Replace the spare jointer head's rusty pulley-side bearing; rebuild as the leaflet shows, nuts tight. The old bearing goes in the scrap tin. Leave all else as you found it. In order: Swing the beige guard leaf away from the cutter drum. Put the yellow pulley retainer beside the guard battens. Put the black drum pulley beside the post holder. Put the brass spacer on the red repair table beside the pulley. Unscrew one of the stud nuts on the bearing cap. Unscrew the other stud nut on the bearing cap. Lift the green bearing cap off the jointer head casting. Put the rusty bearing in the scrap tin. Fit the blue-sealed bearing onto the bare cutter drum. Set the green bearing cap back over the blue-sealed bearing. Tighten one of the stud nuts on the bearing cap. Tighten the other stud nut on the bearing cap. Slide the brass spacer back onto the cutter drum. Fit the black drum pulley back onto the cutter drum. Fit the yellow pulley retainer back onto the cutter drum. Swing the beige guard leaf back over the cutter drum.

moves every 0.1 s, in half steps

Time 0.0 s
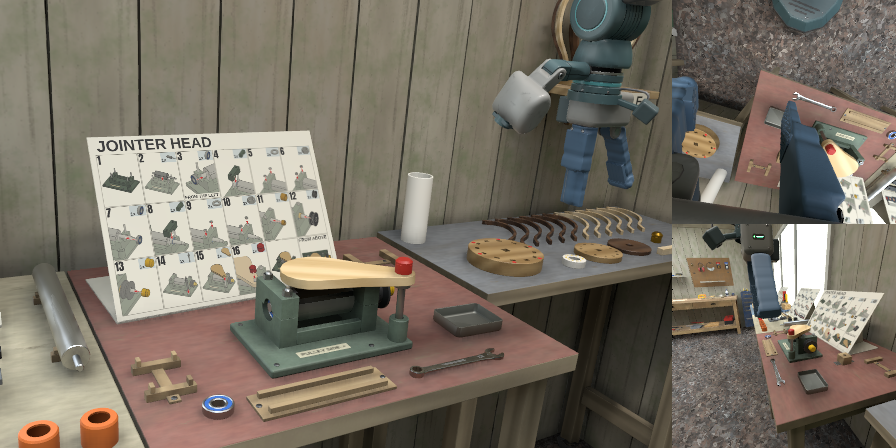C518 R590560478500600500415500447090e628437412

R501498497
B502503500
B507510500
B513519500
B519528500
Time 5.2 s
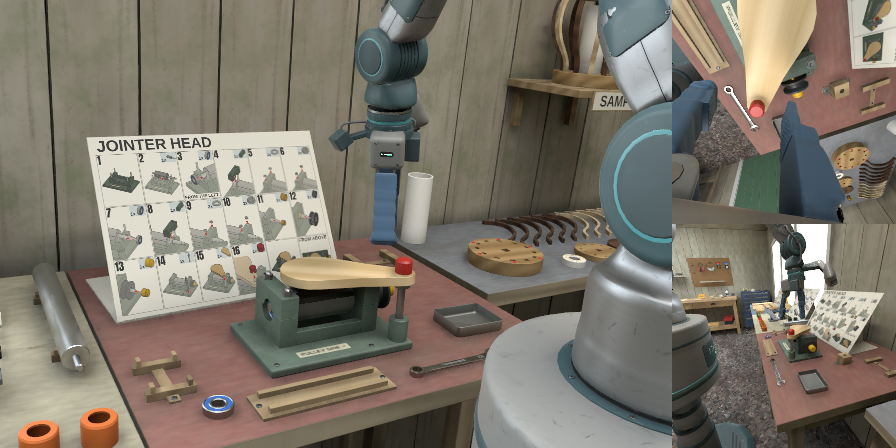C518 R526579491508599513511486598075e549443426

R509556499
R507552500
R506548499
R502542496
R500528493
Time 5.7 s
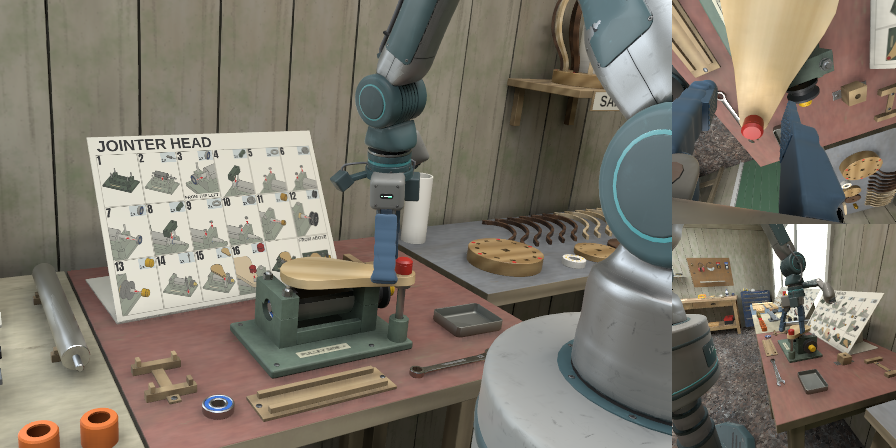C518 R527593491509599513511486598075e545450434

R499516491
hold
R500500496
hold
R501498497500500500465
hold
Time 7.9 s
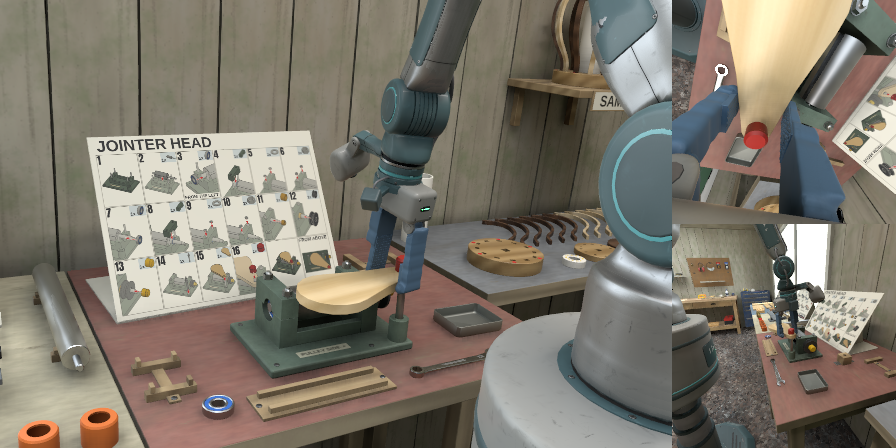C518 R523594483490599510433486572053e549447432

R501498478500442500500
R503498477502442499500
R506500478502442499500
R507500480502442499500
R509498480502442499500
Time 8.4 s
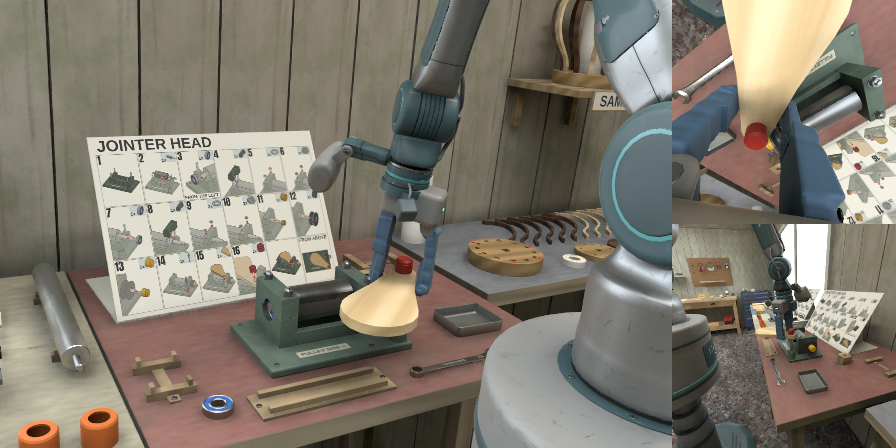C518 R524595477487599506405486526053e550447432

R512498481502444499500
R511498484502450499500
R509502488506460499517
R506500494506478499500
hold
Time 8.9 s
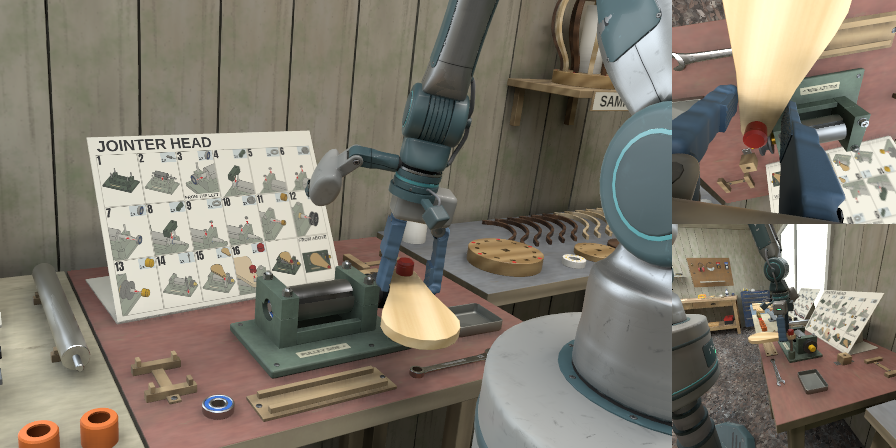C518 R526595475486599505401486491063e552446431

hold
hold
R501498497500500500500
hold
hold
R498482497
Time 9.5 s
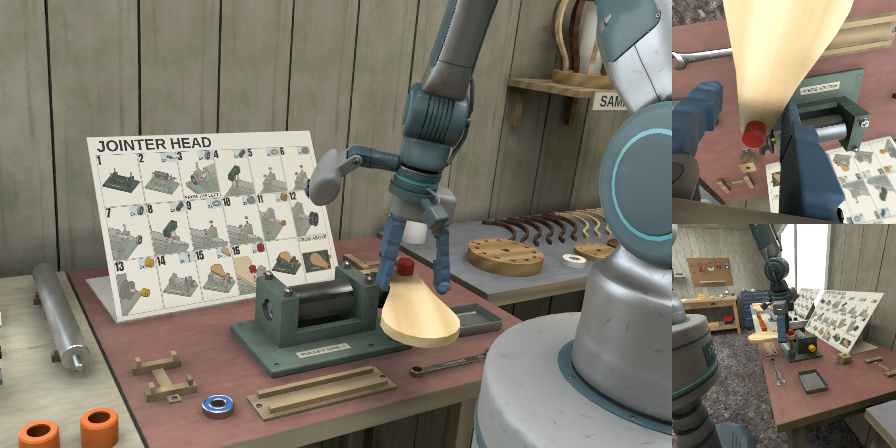C518 R526595475486599504401486491070e552446431

R496462498500502500500
R496440505500510500500
R497434518498522501500
R497454541496546500500
R495480566496570500472
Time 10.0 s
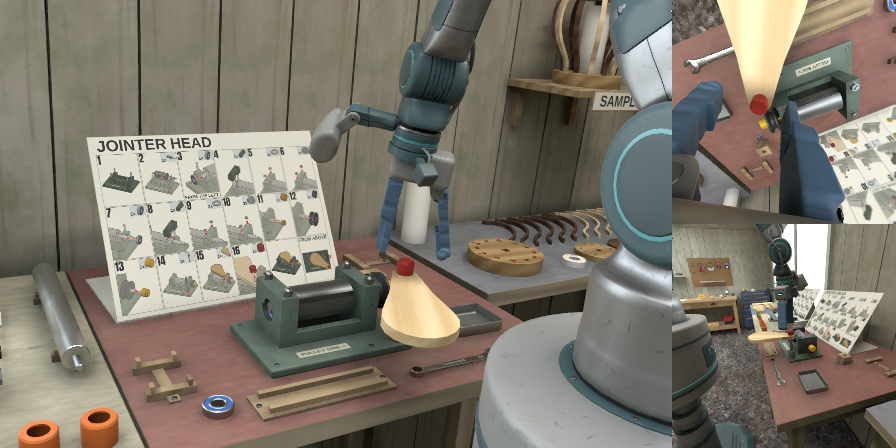C518 R525582481487599506402486517070e554441424

R495496578495582499500
R496498575496586500500
R496496575497586499500
R495500570497580499500
R496528551498558501500
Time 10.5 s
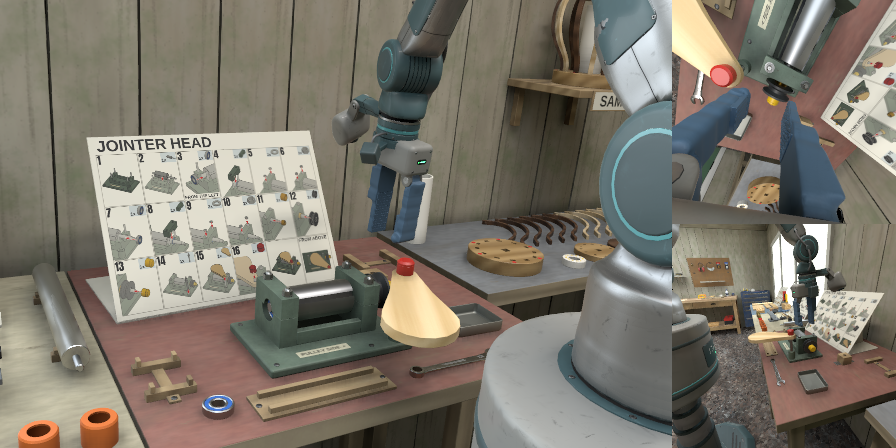C518 R524583502494599509442489581042e551448434

R500552531500534500500
R500554512502516499500
R498542501
R500522496
R501506497
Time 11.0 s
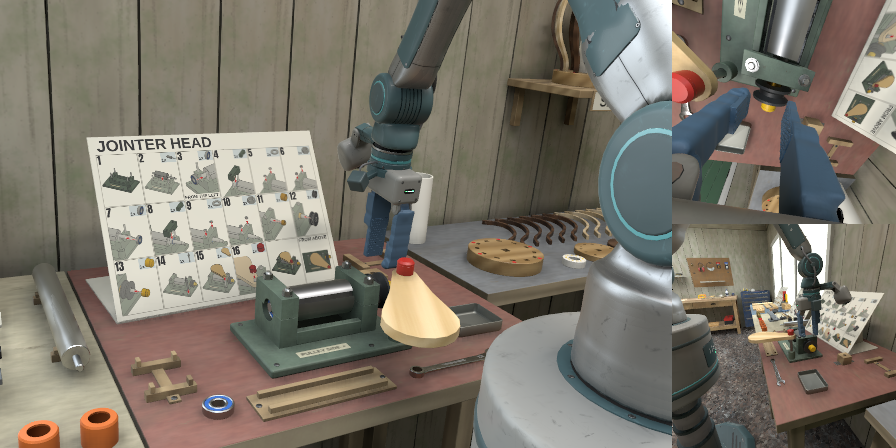C518 R524595505495599509451490586042e549456442

hold
hold
hold
R520504509
R536514521
R530536519498500501500
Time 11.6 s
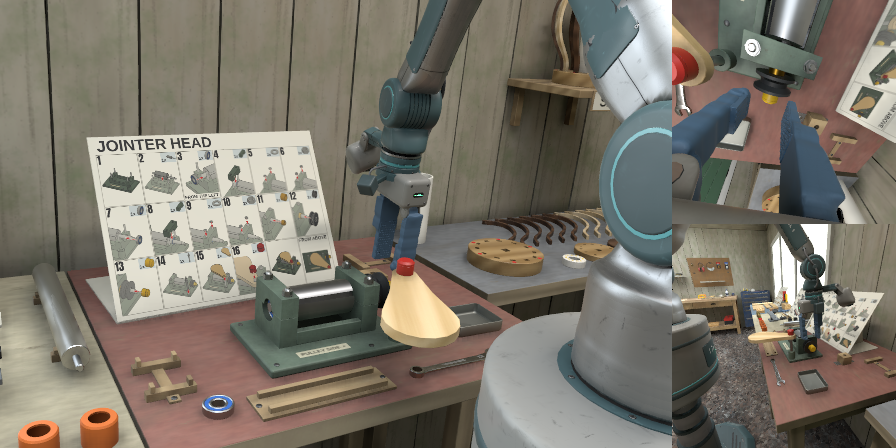C518 R528597508495599509451489586042e550457444

R518556510
R507558503
R502546499
R500530493
R502520492
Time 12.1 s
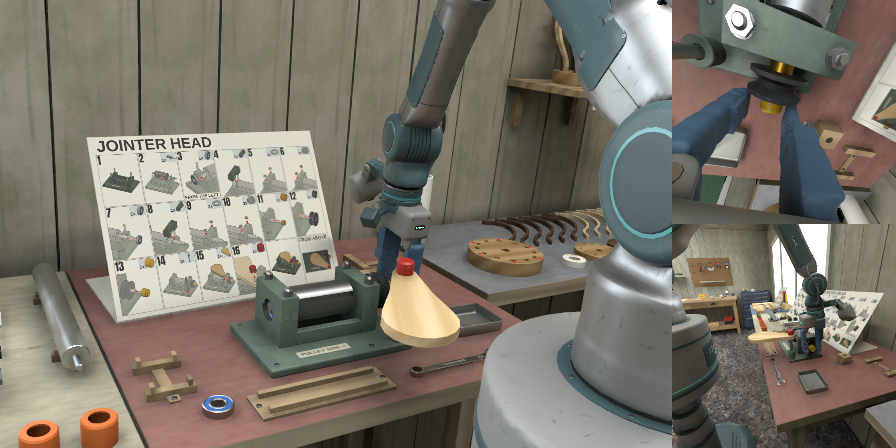C518 R530610508495600509451490586042e550466451

R503508493
hold
hold
R499498498500500500470
hold
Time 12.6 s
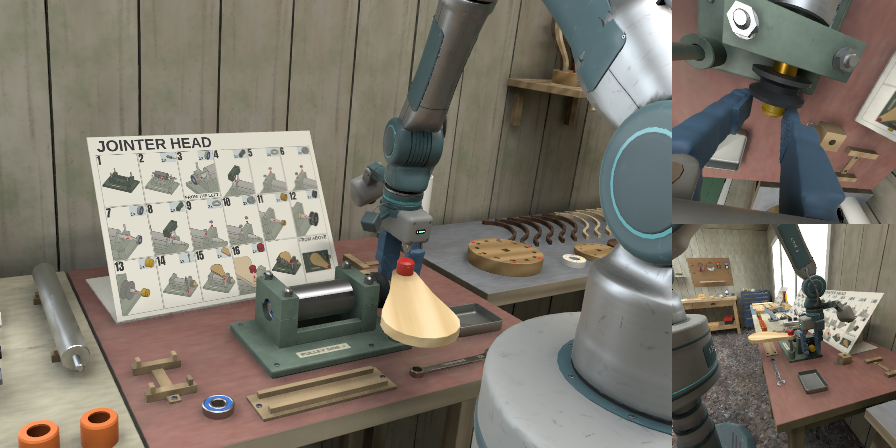C518 R530611508495600509451490586030e550467452

hold
hold
hold
hold
R508494505
R517496513
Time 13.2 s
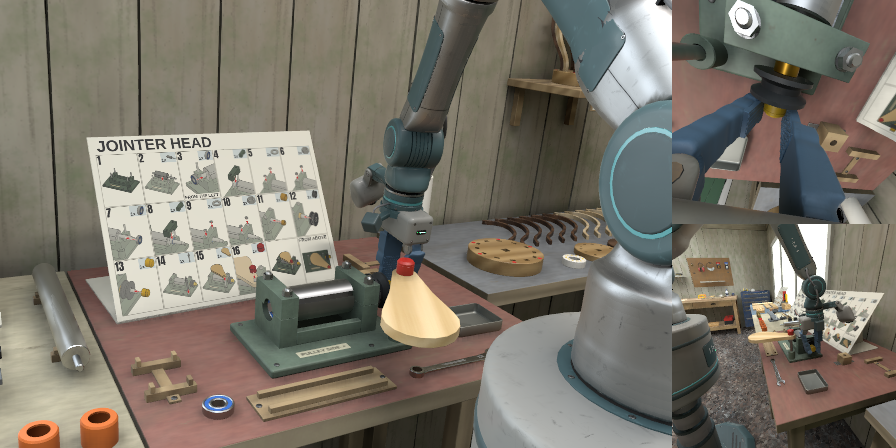C518 R531611508495600508451490587024e550467452

R533496532
R540500551
R542508582
R543514607
R544514621503500501500
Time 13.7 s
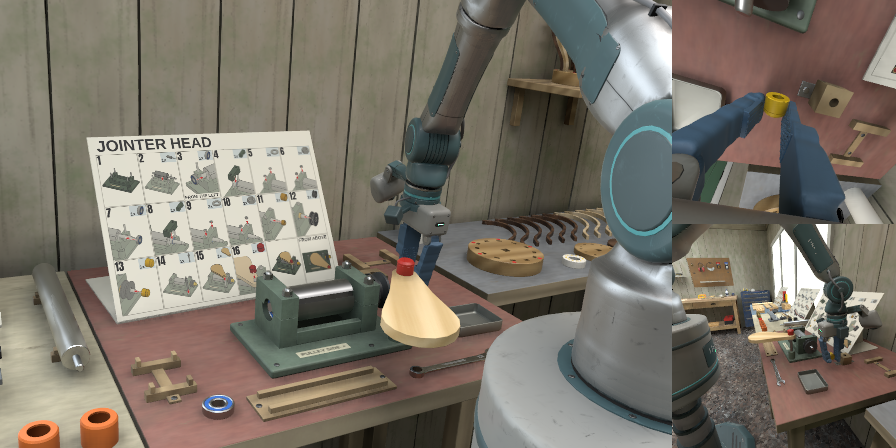C518 R542614529495600507451491587024e557476460

R543514623
R539514621
R536514611
R526520575
R514526538
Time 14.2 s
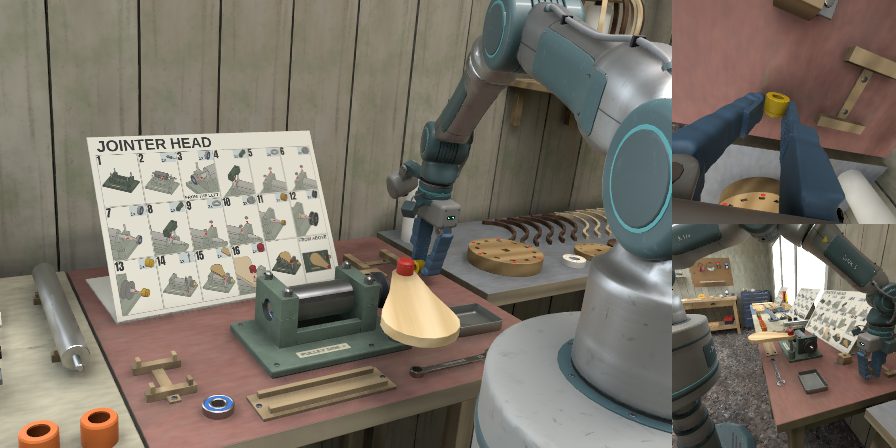C518 R551620556494600508451490587024e563501471

R503522512
R498516501502500499510
hold
hold
hold
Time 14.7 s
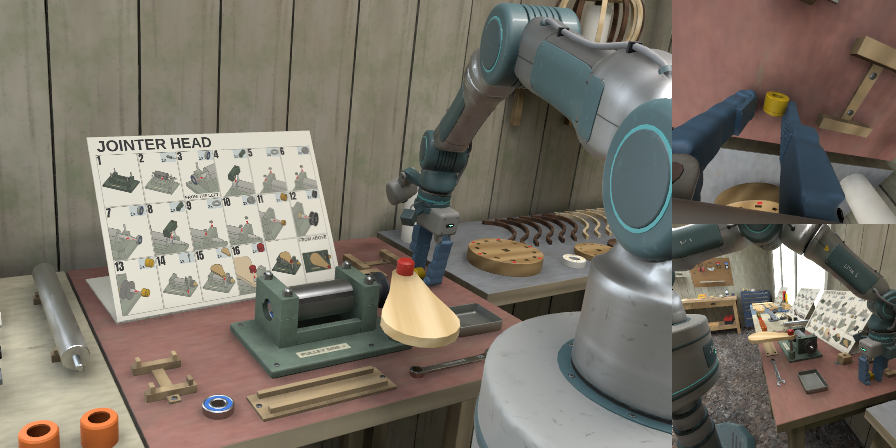C518 R551623558495599509451490586034e563506472

hold
R501498497
hold
hold
hold
hold
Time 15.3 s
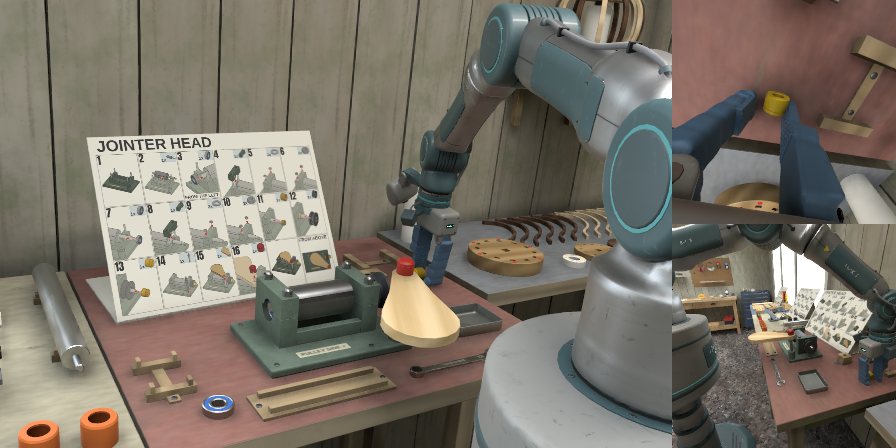C518 R551623558495599509451490586034e564506472

R498496497
hold
R498496497
hold
hold
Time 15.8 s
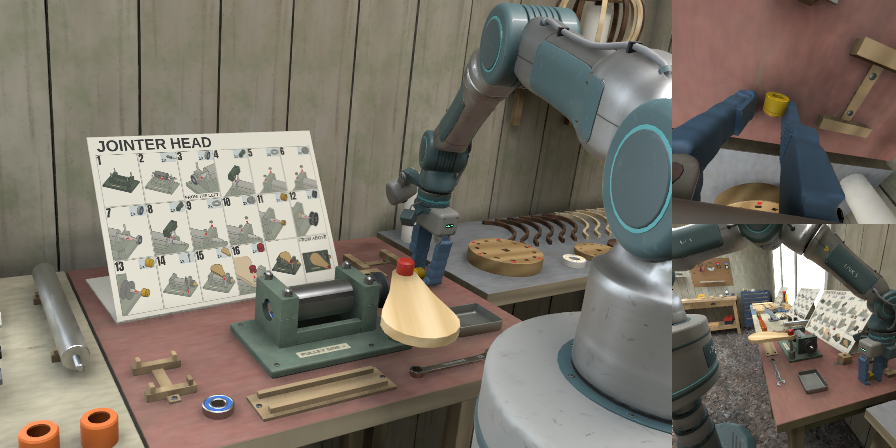C518 R551623558495599509451490586034e563506472

R499478498
R496458498
R487438482
R476430460
R460432433499500498500
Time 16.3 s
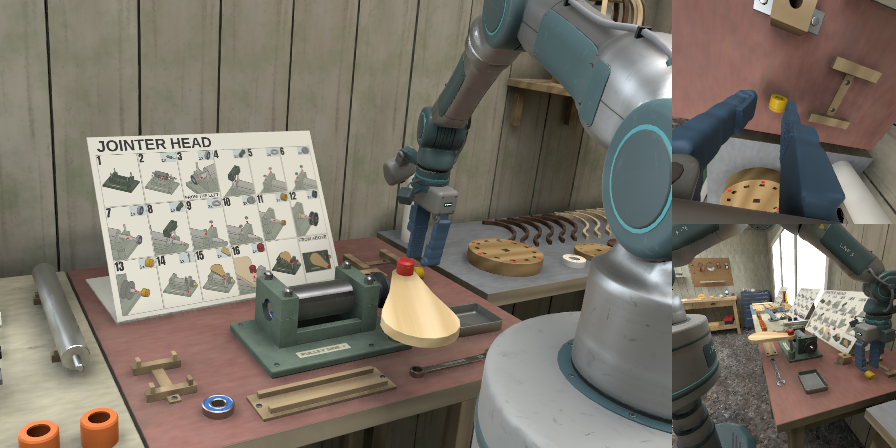C518 R547610553495599509451489586034e562494469

R447442411496500498540
R441448400496500498540
R440450399496500498540
R440450399495500499528
R440450399
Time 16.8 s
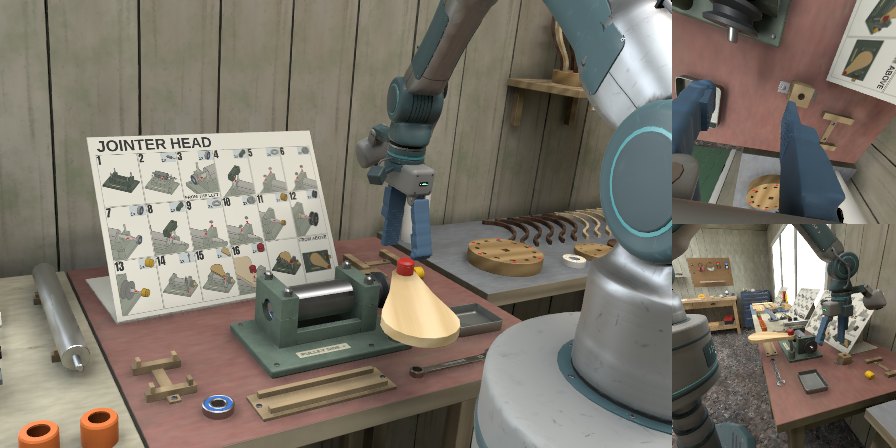C518 R531596526496600507451492587076e553469455

R442450399
R445456405495500499500
R458494430
R474536460
R490568483
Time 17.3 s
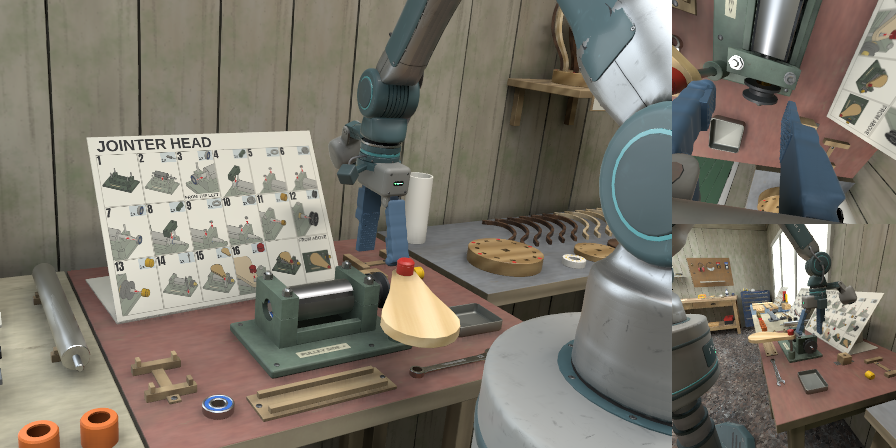C518 R520596508497600505451494587076e547459444

R500574496
R501568497
R501556497
R501538495
R503522493500500500470
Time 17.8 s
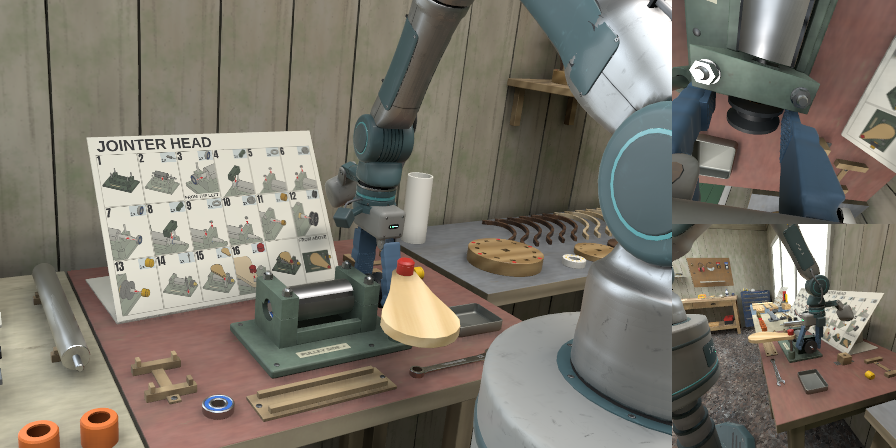C518 R521612508497600504451495587076e544470452

R502508496
R501502497
hold
hold
hold
R508498505
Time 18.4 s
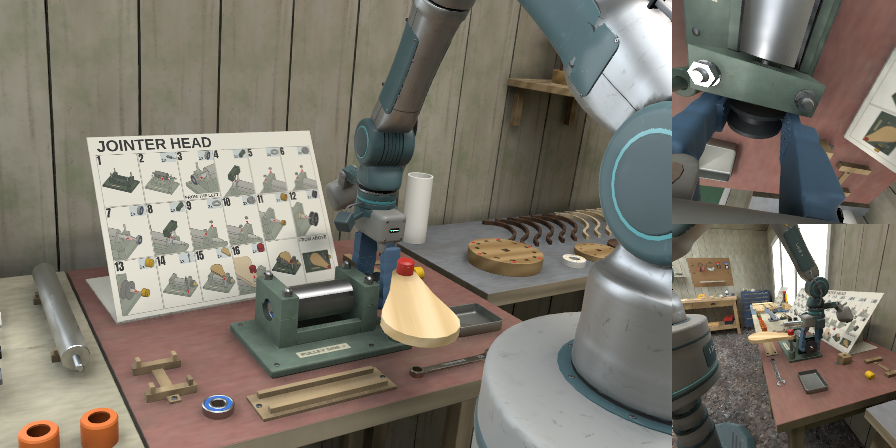C518 R521612507497600504451495587059e543470452

R521498511
R536498521
R547496528
R547488535
R543480544
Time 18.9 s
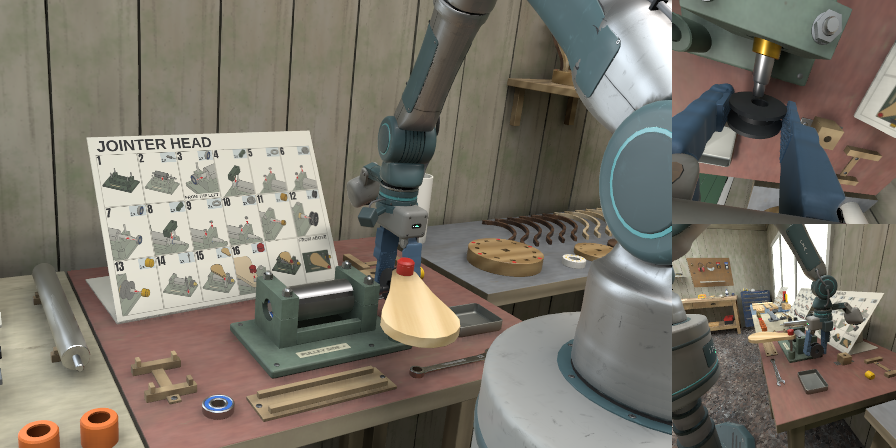C518 R531611515497600504451495587059e549471455

R545480576502500499500
R550490603
R549506606
R542518589
R524532551
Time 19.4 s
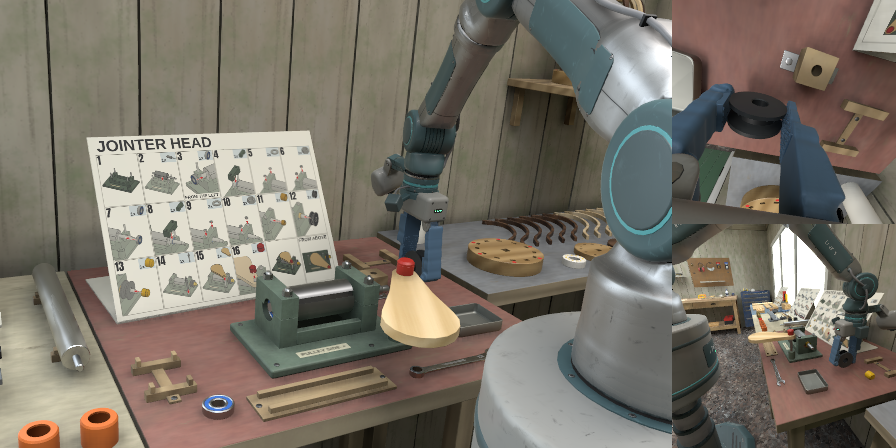C518 R543613540497600503451496587059e558485464

R508540516
R499532498
R498518497502500499510
R498508497500500500509
hold
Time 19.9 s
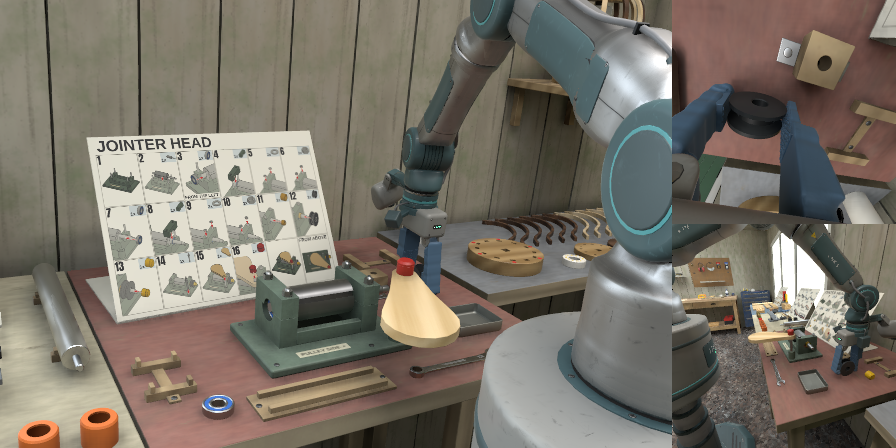C518 R543620541497600504451495587065e558491467

hold
hold
hold
R498480501
R497458502
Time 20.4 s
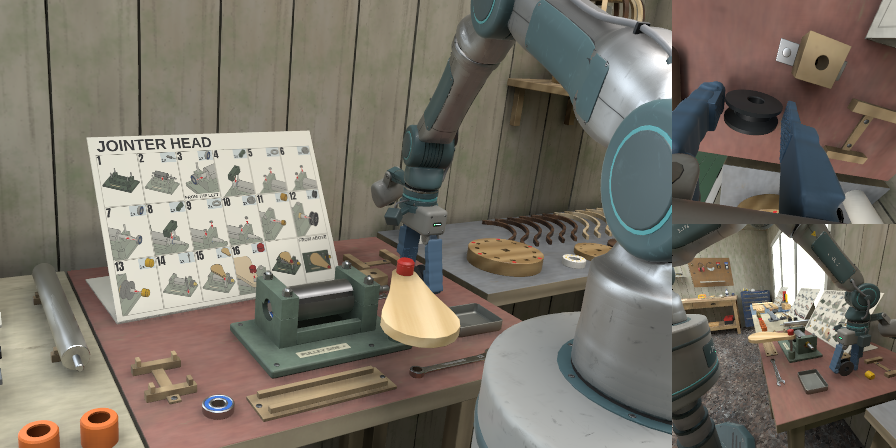C518 R543618541497600504451495587068e558491467

R496434498
R494422485
R475430454503500501500
R456450419
R444466398503500501500
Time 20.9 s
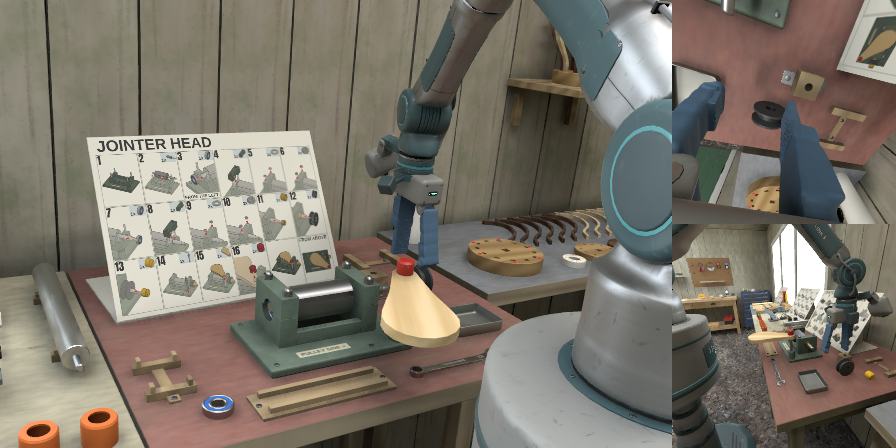C518 R536602529497600506451493587068e556474458

R442472395504500502472
R441474393
R444480398501500502500
R457508423501500502500
R474540453
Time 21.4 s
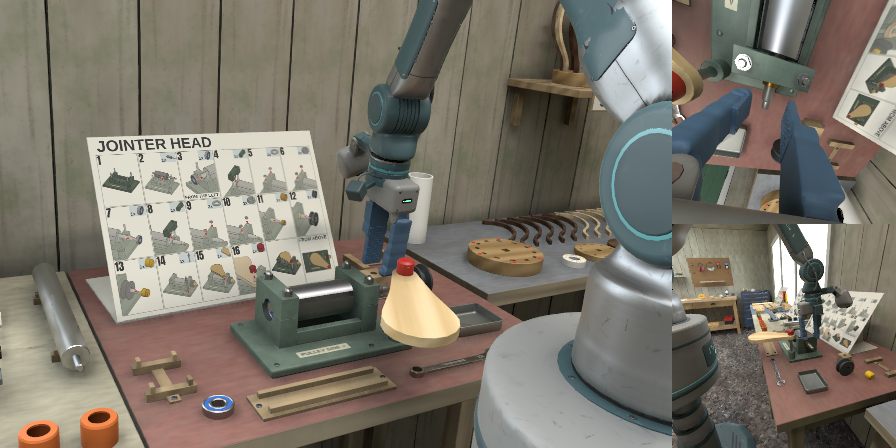C518 R523600505495599510451489586040e548459445

R490554480
R499552494
R501536495
R502522492500500500470
R500508493
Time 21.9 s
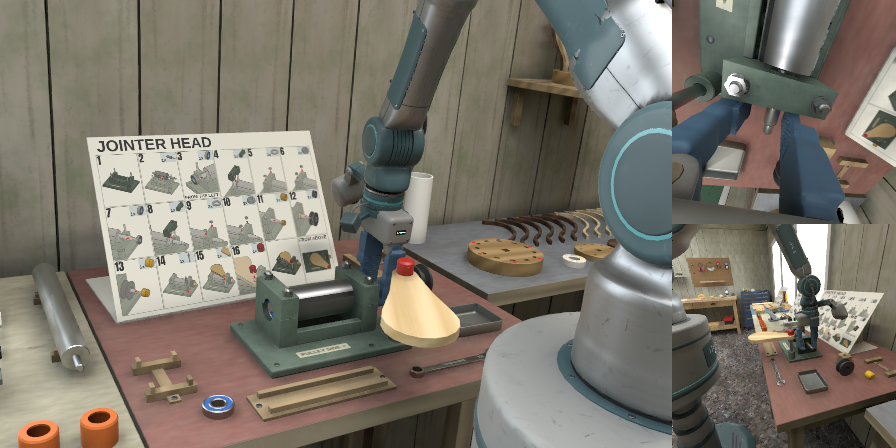C518 R522611503495599509451490587032e545466449

hold
hold
hold
R500496500
hold
hold
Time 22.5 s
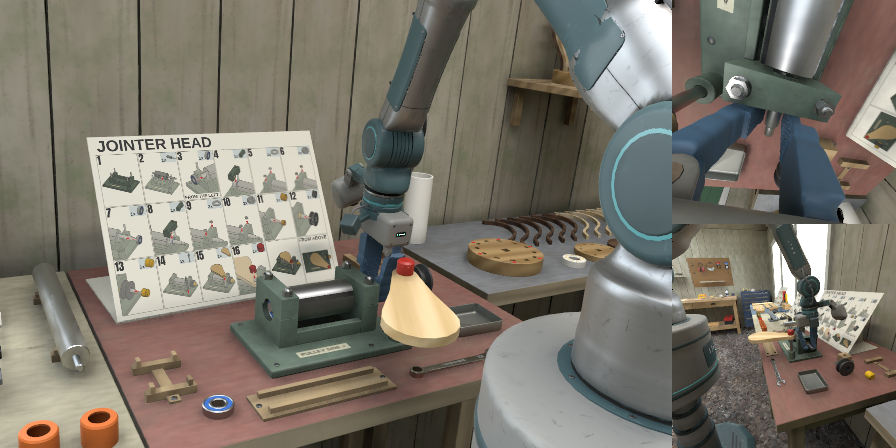C518 R522611503495599509451490587022e544466449

R510496506
R521496511
R536496521501500502500
R549496527
R556496532
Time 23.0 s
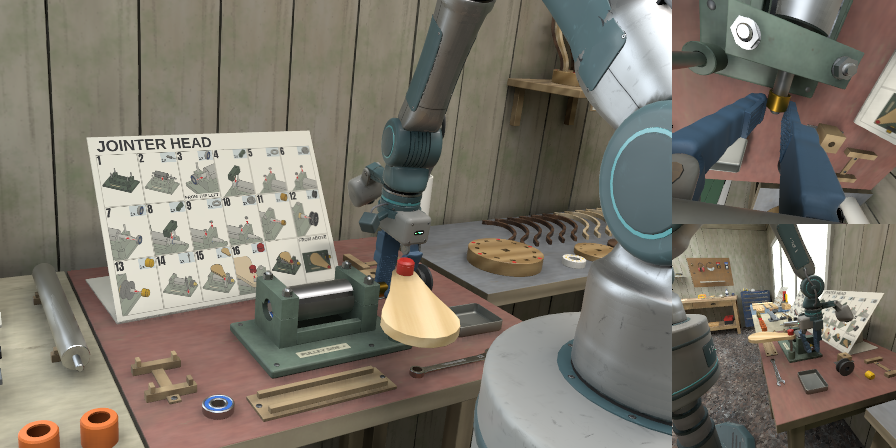C518 R531611508494599509451489586022e549466451

R557494533
R563488546
R572480562
R583474576
R591472586
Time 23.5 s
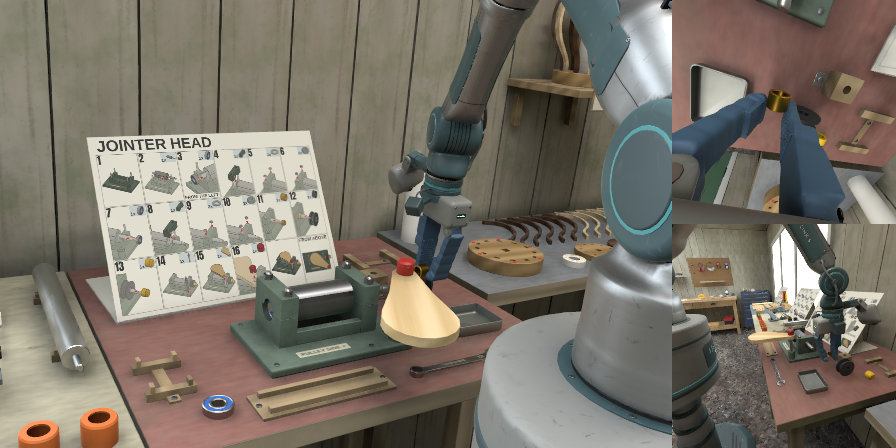C518 R550607525494599509451490586022e561469456

R589478587
R577492575
R546530545
R516566516
R500574500
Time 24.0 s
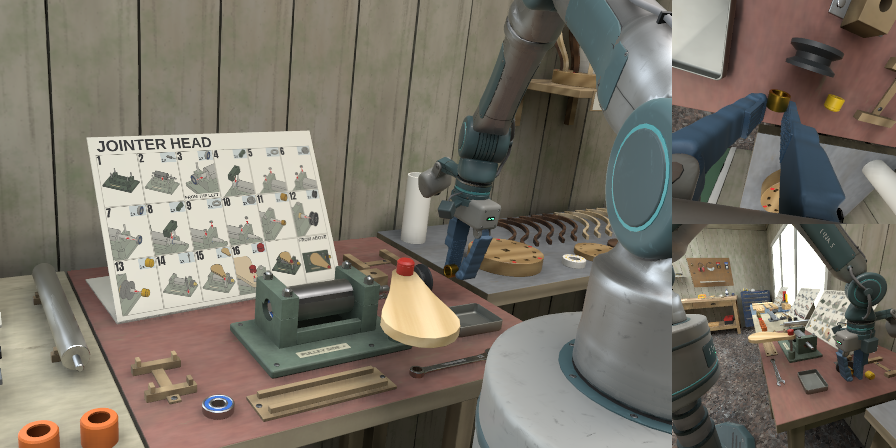C518 R564615539494599508451490587022e571481464

R498558497
R498538497
R498522497500500500510
R499508498
hold
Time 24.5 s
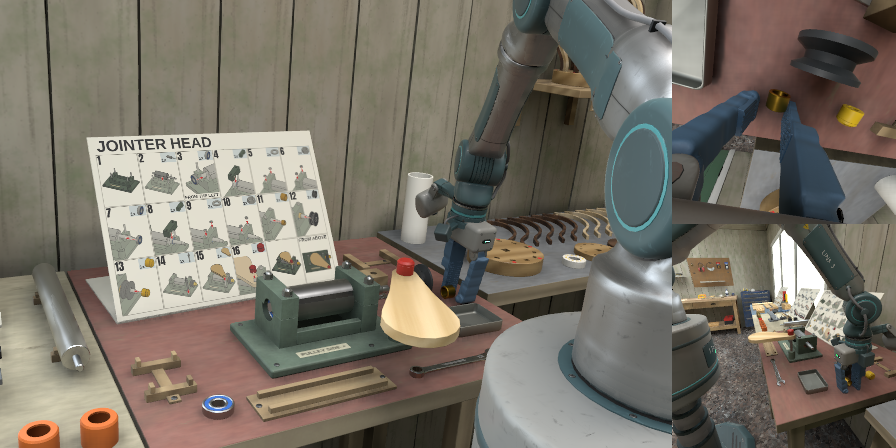C518 R564623539495599509451490587032e570488467

hold
hold
hold
R497478499
R496454500
R492430495502496499500
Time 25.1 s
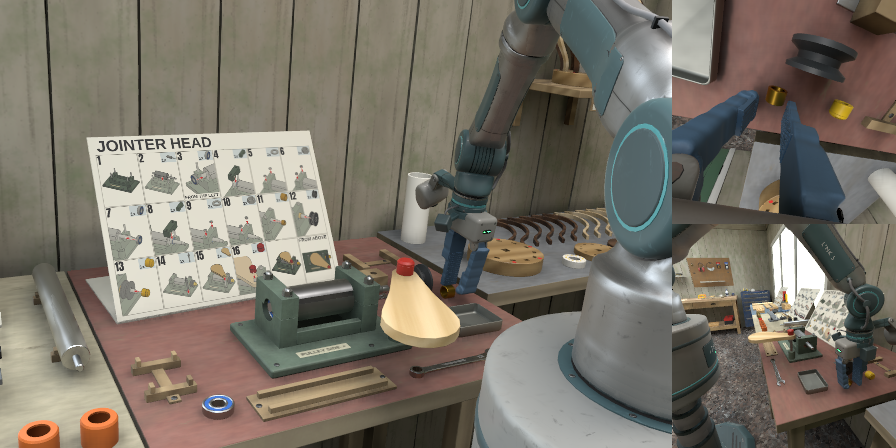C518 R563617539495599509451490586032e570485466

R485418486502486499500
R455428459498460497500
R425450433497434495540
R407464418499420494540
R403466416499414494540
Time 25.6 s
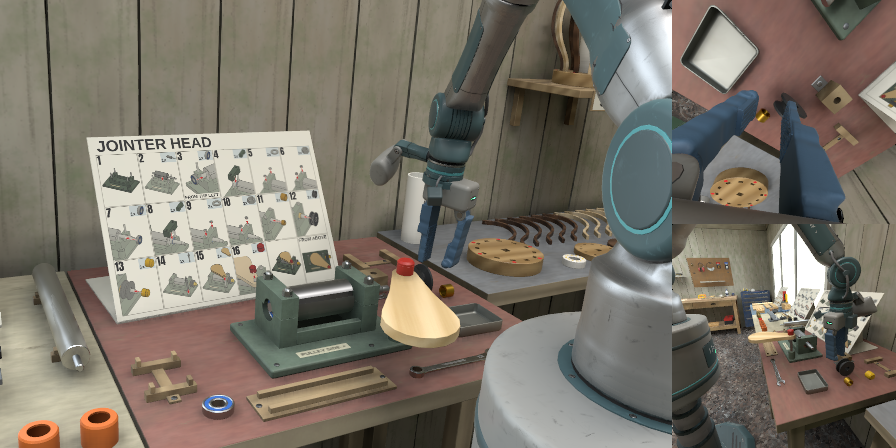C518 R547602525495600506414492550038e562469457

R404468413497414495540
R404468413496414493540
R404468413496414493518
R406470416497416495500
R419474427497428495500
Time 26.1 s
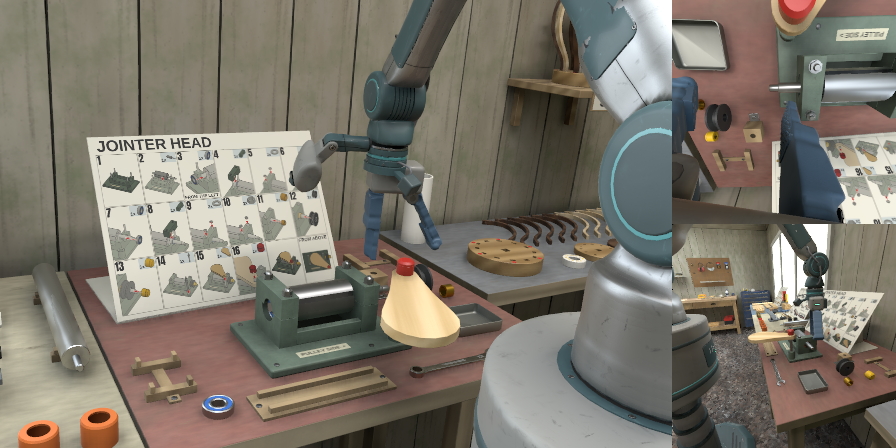C518 R521594503499600502404499474090e548458444

R437478442498442497500
R459486462497462499500
R478492478497480499500
R490496492
hold
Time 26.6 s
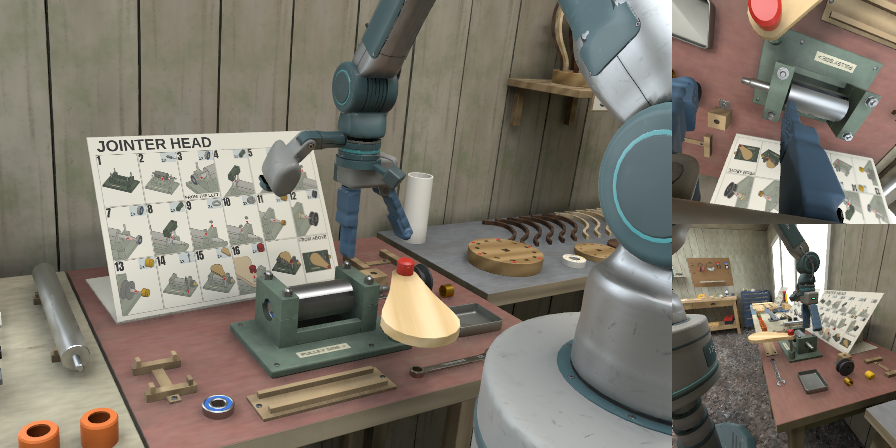C518 R513591496500600500413500450090e542455438

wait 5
R502498499
hold
R502498499
hold
hold
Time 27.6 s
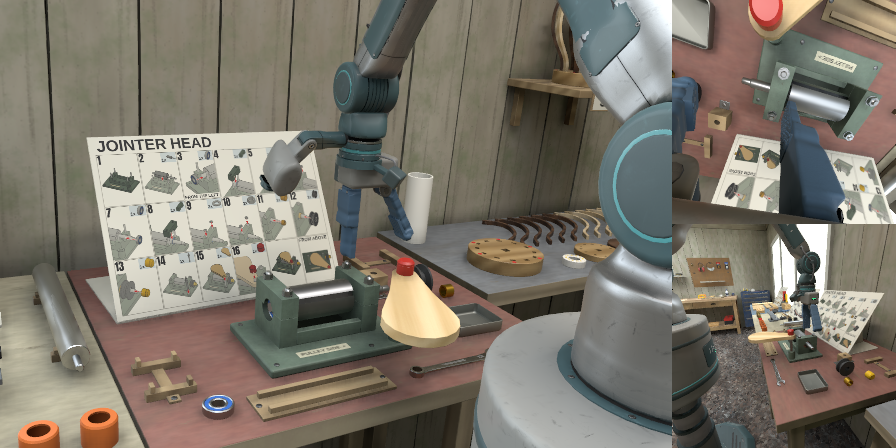C518 R513592496500600500413500451090e542456438

R491510520500496500500
R480522537500494500500
R479528538500494500500
R487526524
R502518511501496502500
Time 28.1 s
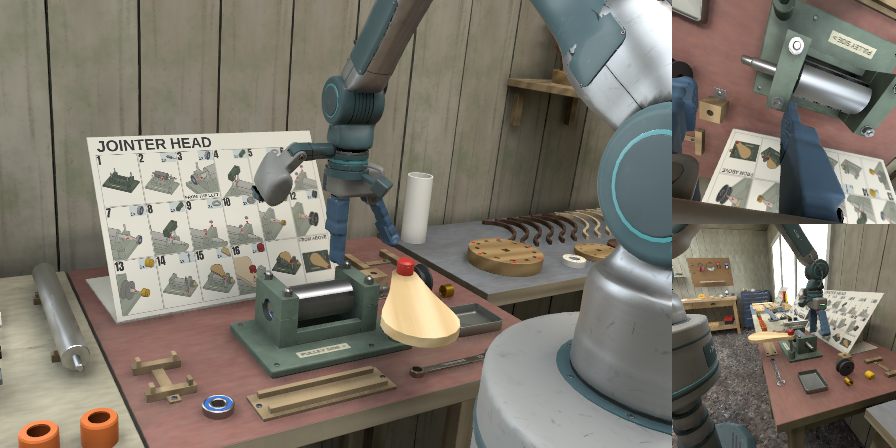C518 R509598504500600499415500447090e539463444

R515508505501496502500
R523502503501494502500
R527500502502492499500
R531500500501482497500
R531500498501470497500
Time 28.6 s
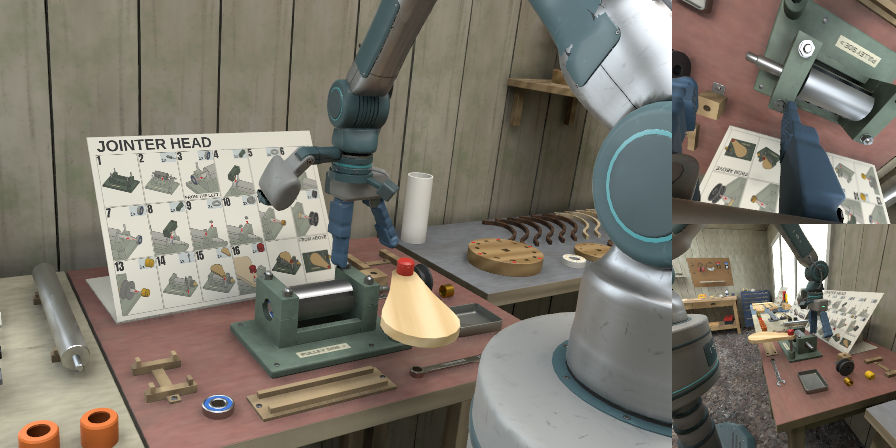C518 R510599504498600500422499438090e540463445

R533500497501466497500
R533500497500468496500
R525500495500480496500
R512498493501496495500
R497498499501518495500
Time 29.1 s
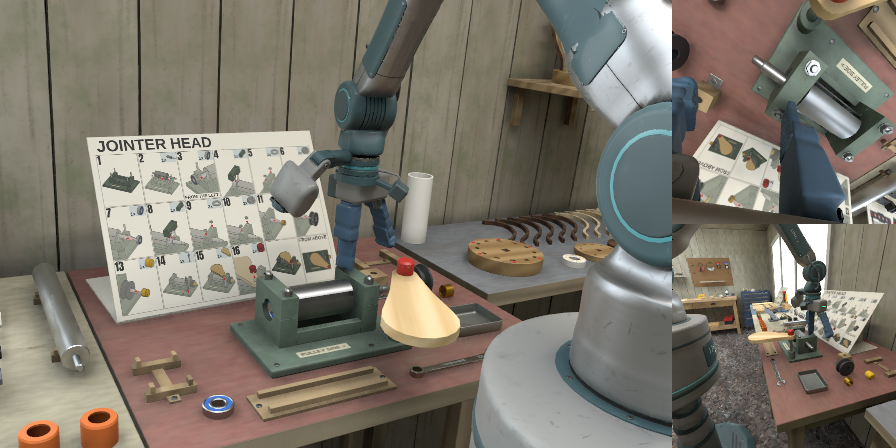C518 R513599501498600499432498426090e541462445

R484498508501536495500
R478498518501544497500
R483498519500542500500
R501496518500526500500
R521496508502508499500
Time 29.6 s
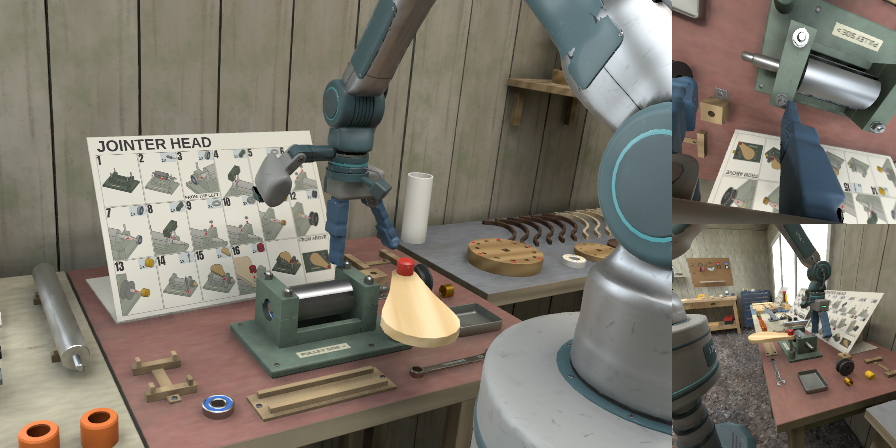C518 R510599506500600499413499451090e539465446

R533498478
R541498452
R530498452
R503498475
R475498517
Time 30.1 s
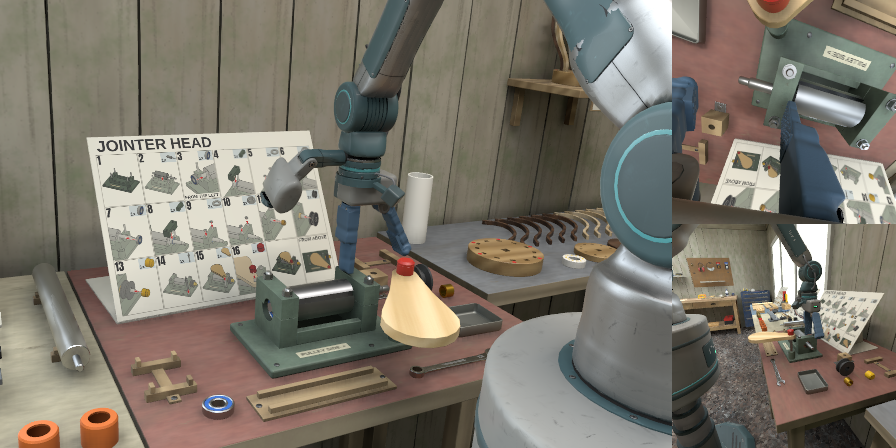C518 R513599499499600500413500451090e541461443

R468498547
R489498544
R516498519
R533496478
R544496453
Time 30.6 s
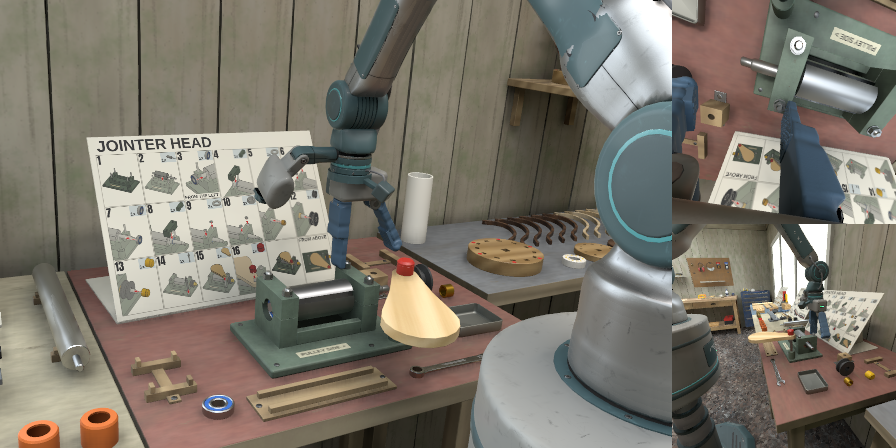C518 R511599502499600500413499451090e540464445

R528498453
R502498476
R477498516
R468498547
R489498544
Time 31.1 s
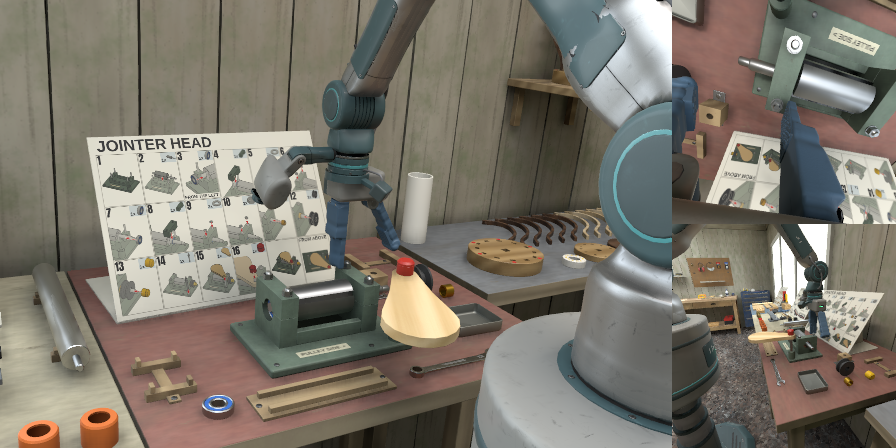C518 R509599505500600500413500450090e539464445

R516496519
R533496478
R544496453
R530496452
R503496475
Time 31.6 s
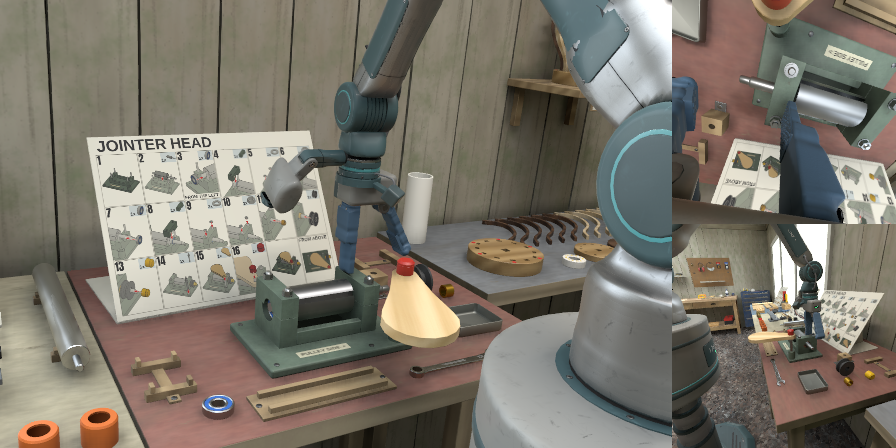C518 R514599498499600500413499450090e541461443

R477498516
R467500546
R488498542
R516496519
R533494478
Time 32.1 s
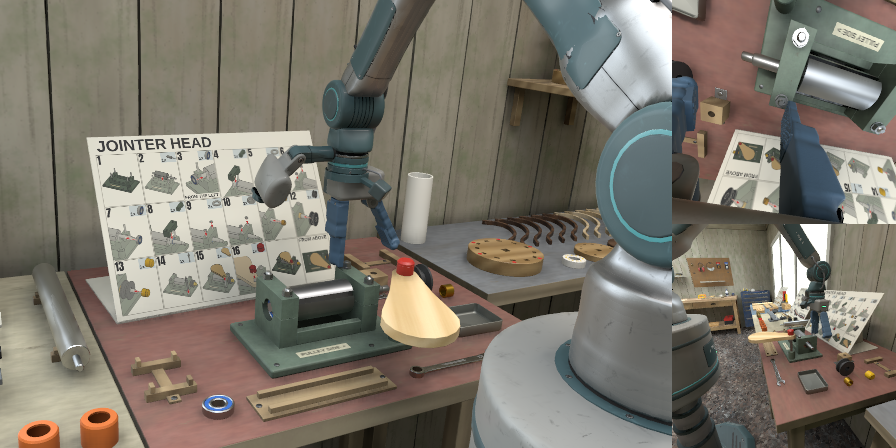C518 R510599505500600500413500451090e539465446

R542496454
R528496453
R502496476
R477498516
R468500547
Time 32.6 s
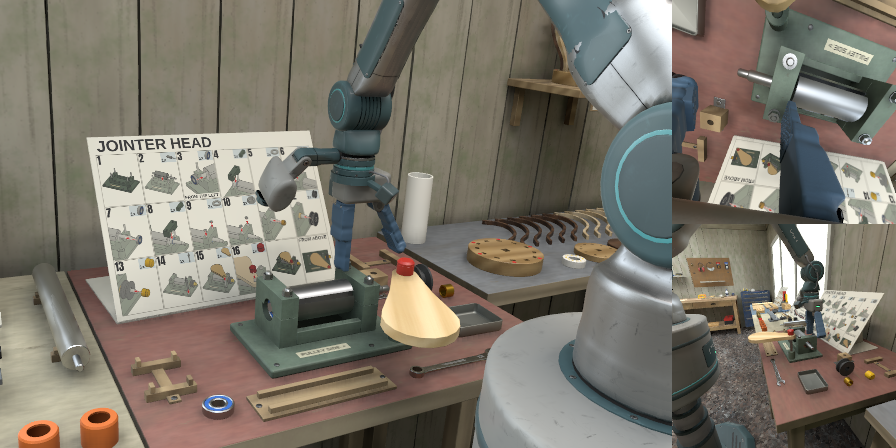C518 R511599502500600500413500450090e540462444

R489498544
R516496519
R533494478
R543496451
R528496453
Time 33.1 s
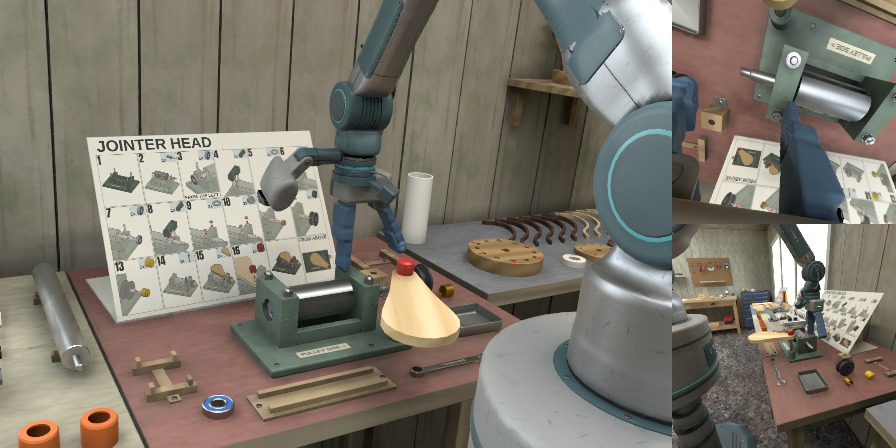C518 R513599499500600500413500450090e541462444

R504498472
R491498489
hold
hold
hold
hold
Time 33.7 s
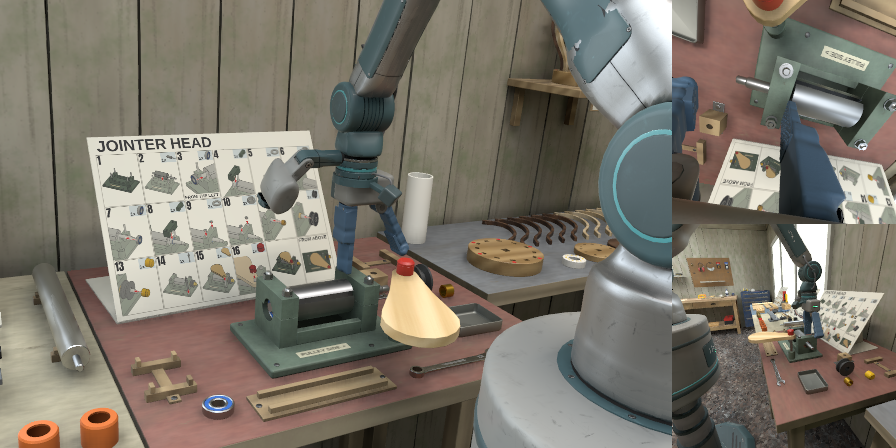C518 R513599498500600500413500450090e540460442

hold
R492498514
R482498529
R480498533
R487496529
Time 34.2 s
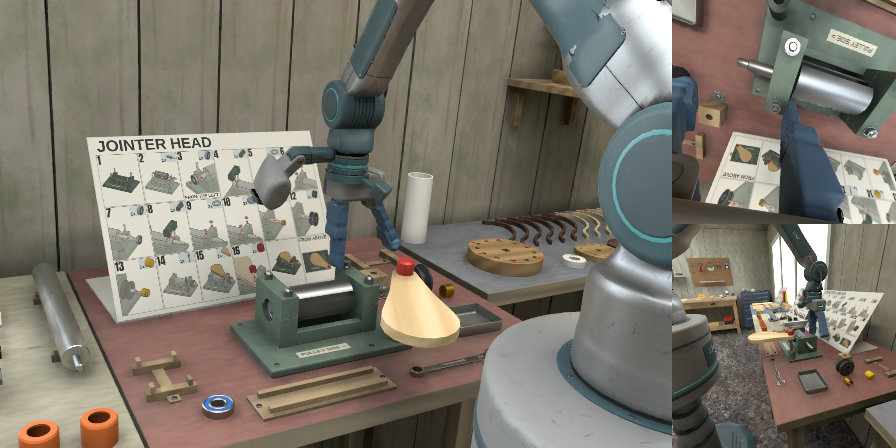C518 R509599504500600500413500450090e539464445

R503496521
R520496509
R532498479
R539498456
R528498453
